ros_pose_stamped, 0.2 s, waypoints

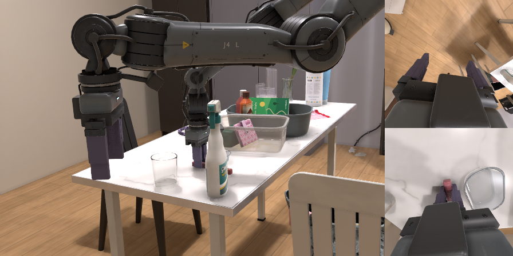R 529 -315 14, 0 0 -100, -48 -88 0, 17. L 644 400 267, 0 0 -100, 0 -100 0, 94. Base. Camera 449 1112 504, 7 -97 -25, -100 -6 -5
right_pose: {position: {x: 0.5285, y: -0.3155, z: 0.0144}, orientation: {x: -0.969, y: 0.248, z: 0.001, w: 0.000}}
right_gripper: {position: 0.0165}
left_pose: {position: {x: 0.6440, y: 0.4004, z: 0.2669}, orientation: {x: -1.000, y: 0.000, z: 0.000, w: 0.000}}
left_gripper: {position: 0.0940}
base: {forward: 0.0000, left: 0.0000, turn_left: 0.000}

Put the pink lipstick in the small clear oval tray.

right_pose: {position: {x: 0.5284, y: -0.3158, z: 0.0144}, orientation: {x: -0.969, y: 0.248, z: 0.001, w: 0.000}}
right_gripper: {position: 0.0121}
left_pose: {position: {x: 0.6440, y: 0.4003, z: 0.2668}, orientation: {x: -1.000, y: 0.000, z: 0.000, w: 0.000}}
